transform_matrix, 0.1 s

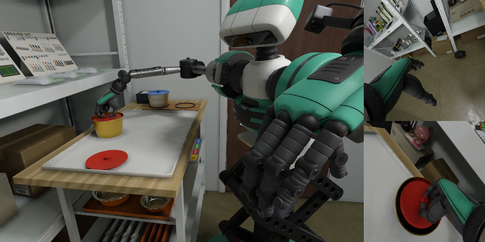R 590 -484 84, 0 -1 -100, 99 -14 0, 6, tips 17 32 107, 18 61 109, 6 45 63, -10 43 56, -22 42 51. L 350 459 268, 0 0 -100, -100 0 0, 96, tips 15 12 123, 21 -106 124, 4 -106 125, -13 -107 122, -28 -104 102. Base. Camera 528 629 414, -26 -91 -32, -96 29 -4
right matrix: 0.137 0.991 -0.004 0.590 0.990 -0.137 -0.010 -0.484 -0.011 -0.002 -1.000 0.084; gripper: 0.006; thumb: 0.017 0.032 0.107; index: 0.018 0.061 0.109; middle: 0.006 0.045 0.063; ring: -0.010 0.043 0.056; little: -0.022 0.042 0.051
left matrix: -0.001 -1.000 -0.001 0.350 -1.000 0.001 0.000 0.459 0.000 0.001 -1.000 0.268; gripper: 0.096; thumb: 0.015 0.012 0.123; index: 0.021 -0.106 0.124; middle: 0.004 -0.106 0.125; ring: -0.013 -0.107 0.122; little: -0.028 -0.104 0.102
base: 0.000 0.000 0.000

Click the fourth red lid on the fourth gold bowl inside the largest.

right matrix: 0.137 0.991 -0.003 0.590 0.990 -0.137 -0.010 -0.484 -0.011 -0.002 -1.000 0.086; gripper: 0.000; thumb: 0.018 0.047 0.097; index: 0.022 0.042 0.096
left matrix: -0.001 -1.000 0.000 0.350 -1.000 0.001 0.000 0.459 0.000 0.000 -1.000 0.268
